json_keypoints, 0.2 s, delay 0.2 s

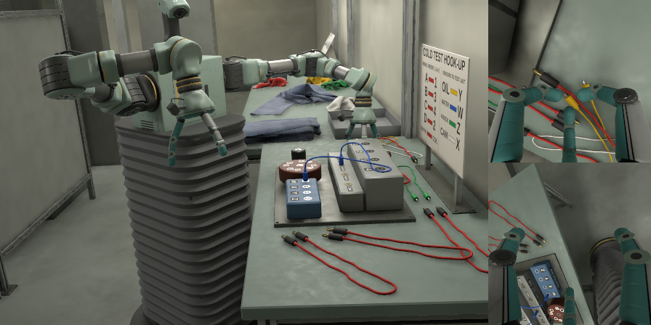R 475 -289 228, 25 -4 -97, -95 17 -26, 142, tips 0 -82 147, 71 41 147, -71 41 147. L 430 472 38, 7 -16 -98, -99 -12 -5, 25, tips 0 21 133, 18 -11 132, -17 -11 132. Base. Camera 1385 -1048 561, -68 67 -29, 71 70 -8
{"right": {"points": [444.4, -284.0, 344.3, 552.1, -302.8, 249.3, 397.9, -275.4, 207.4], "thumb": [0.0, -81.9, 146.7], "index": [70.8, 40.8, 146.7], "middle": [-70.8, 40.8, 146.7]}, "left": {"points": [420.9, 490.6, 156.7, 407.1, 468.7, 37.3, 452.2, 474.4, 39.7], "thumb": [0.0, 21.1, 132.8], "index": [17.7, -10.6, 132.3], "middle": [-17.5, -10.5, 132.5]}, "base": [0.0, 0.0, 0.000]}

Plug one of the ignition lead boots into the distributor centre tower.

{"right": {"points": [444.5, -284.2, 344.4, 552.1, -303.0, 249.3, 397.9, -275.5, 207.5], "thumb": [0.0, -81.8, 146.7], "index": [70.7, 40.7, 146.8], "middle": [-70.7, 40.7, 146.8]}, "left": {"points": [412.2, 498.7, 156.7, 408.7, 453.1, 43.4, 445.7, 480.3, 40.7], "thumb": [0.0, 21.0, 132.8], "index": [17.6, -10.4, 132.2], "middle": [-18.1, -10.6, 132.5]}}
